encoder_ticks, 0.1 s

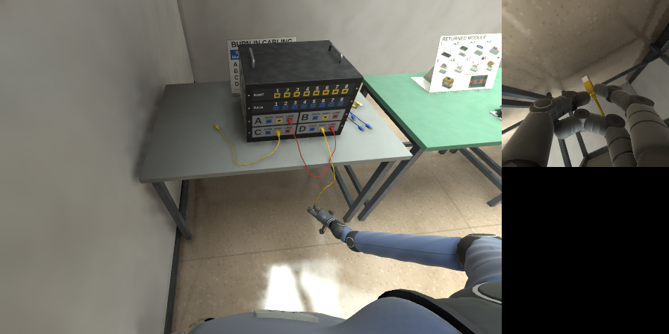R joints 23 49 -84 71 25 -15 19, 714 -478 423, 79 5 -61, 29 85 45, 0, tips 0 -3 170, 15 22 176, -15 -25 119. Torso joints 749. Base. Head -7 49. Camera 131 -18 1561, 64 -8 -76, -13 -99 0
2315,2610,1092,2856,2336,1873,2269,0,0,-3,170,15,22,176,-15,-25,119,749,0,0,2048,1966,2610

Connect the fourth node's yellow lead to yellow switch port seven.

2315,2610,1092,2856,2336,1873,2269,0,0,15,159,15,0,167,-15,-25,119,749,0,0,2048,1966,2610
